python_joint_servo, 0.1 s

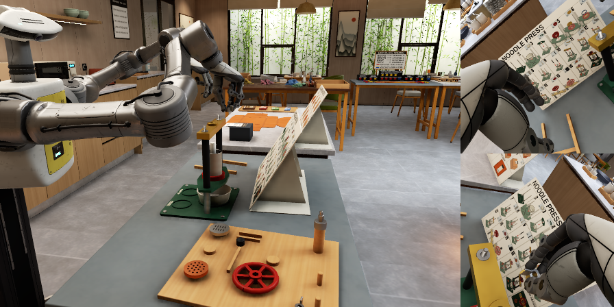R joints 85 38 -48 109 67 -92 58, 637 16 324, -1 4 -100, 90 43 1, 8, tips 16 37 134, 26 60 135, 7 63 135, -11 47 60. L joints 76 89 -46 106 -83 75 -160, 553 304 332, 0 0 -100, -94 34 0, 49, tips 13 -18 134, 25 -83 136, 7 -84 135, -11 -43 71. Torso joints 595. Base. Camera 508 -1041 492, 12 95 -29, 99 -13 -1
right.servo_j([1.487, 0.663, -0.839, 1.907, 1.173, -1.605, 1.020])
right.gripper.move(0.008)
right.move_thumb(0.016, 0.037, 0.134)
right.move_index(0.026, 0.060, 0.135)
right.move_middle(0.007, 0.063, 0.135)
right.move_ring(-0.011, 0.047, 0.060)
left.servo_j([1.322, 1.554, -0.810, 1.848, -1.456, 1.302, -2.799])
left.gripper.move(0.049)
left.move_thumb(0.013, -0.018, 0.134)
left.move_index(0.025, -0.083, 0.136)
left.move_middle(0.007, -0.084, 0.135)
left.move_ring(-0.011, -0.043, 0.071)
torso.move(0.595)
base.move(0.000, 0.000, 0.000)

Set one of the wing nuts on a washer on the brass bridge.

right.servo_j([1.532, 0.567, -0.873, 1.880, 1.139, -1.622, 1.092])
right.gripper.move(0.000)
right.move_thumb(0.015, 0.047, 0.131)
right.move_index(0.025, 0.055, 0.133)
right.move_middle(0.007, 0.058, 0.133)
left.gripper.move(0.048)
left.move_middle(0.007, -0.084, 0.136)
left.move_ring(-0.011, -0.044, 0.070)
